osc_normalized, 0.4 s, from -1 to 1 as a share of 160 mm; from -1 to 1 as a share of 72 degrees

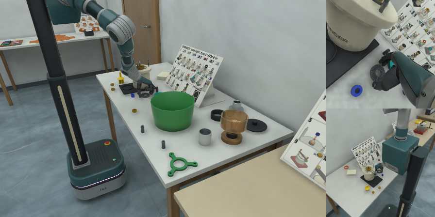R 382 -198 754, 0 -2 -100, 98 18 0, 63, tips 15 9 125, 23 88 125, 6 86 125, -10 40 65, -21 39 58. Base. Camera -42 -1395 1333, 36 80 -48, 90 -43 -4

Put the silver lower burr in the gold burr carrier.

[0.002, 0.000, -0.001, 0.000, 0.000, 0.000, 0.04, -0.002, 0.017, 0.000, 0.004, -0.031, 0.002, 0.000, -0.037, 0.005, 0.000, -0.006, 0.003, -0.007, 0.000, 0.004, 0.000, 0.000, 0.000]
